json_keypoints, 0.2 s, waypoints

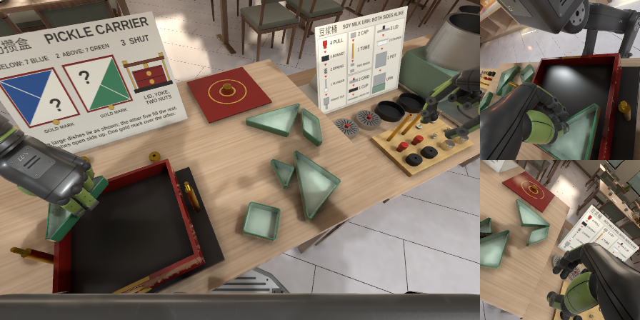R 369 -373 219, -1 0 -100, 93 38 -1, 29, tips 15 25 124, 24 69 126, 6 68 125, -10 40 66, -21 39 60. L 247 298 134, 4 12 -99, 34 93 12, 0, tips 15 -41 125, 24 -54 125, 7 -55 125, -10 -42 56, -22 -42 51. Base. Head 0 55. Camera 92 0 499, 57 0 -82, 0 -100 0
{"right": {"points": [370.0, -372.7, 339.2, 346.3, -381.9, 219.4, 391.4, -363.4, 219.0], "thumb": [15.3, 24.9, 124.4], "index": [24.0, 68.8, 125.8], "middle": [6.0, 68.4, 125.2], "ring": [-9.9, 40.3, 65.8], "little": [-21.1, 39.5, 59.8]}, "left": {"points": [242.2, 283.8, 252.7, 250.6, 307.0, 134.9, 243.7, 288.3, 132.4], "thumb": [14.8, -41.0, 124.7], "index": [23.6, -54.3, 125.4], "middle": [6.9, -54.9, 124.9], "ring": [-10.0, -42.3, 55.9], "little": [-21.8, -41.7, 50.8]}, "base": [0.0, 0.0, 0.000], "head": [0.000, 0.961]}

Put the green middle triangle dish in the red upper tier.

{"right": {"points": [370.6, -372.2, 339.2, 346.2, -382.0, 219.5, 391.9, -363.3, 218.9], "thumb": [15.2, 24.9, 124.4], "index": [24.0, 69.3, 125.0], "ring": [-10.0, 40.4, 65.3], "little": [-20.8, 39.5, 59.9]}, "left": {"points": [242.4, 282.4, 253.2, 251.5, 305.8, 135.4, 244.6, 287.2, 132.9], "thumb": [16.9, -58.4, 117.9], "index": [21.9, -46.3, 122.4], "middle": [5.6, -48.3, 122.0], "ring": [-9.6, -41.1, 56.9], "little": [-21.4, -41.7, 50.8]}, "base": [0.5, -0.4, 0.000], "head": [-0.001, 0.954]}
